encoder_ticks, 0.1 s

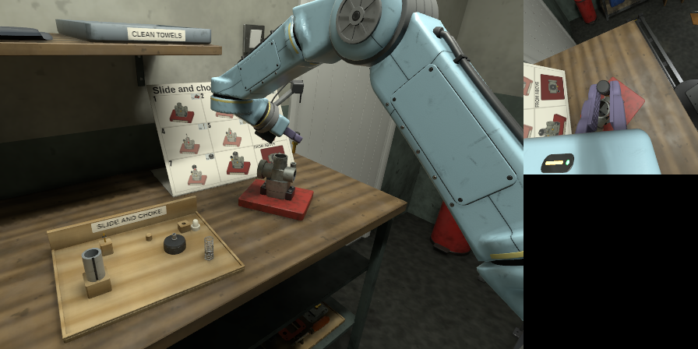R joints 6 43 7 79 -92 101 -87, 624 -176 190, -18 -82 -54, -98 21 0, 15. Torso joints 509. Base. Camera 126 350 420, 69 -59 -42, -63 -77 6
2116,2535,2131,2951,999,3199,1054,15,509,0,0,2048

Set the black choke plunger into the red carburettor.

2126,2556,2129,2961,966,3134,1085,0,509,0,0,2048
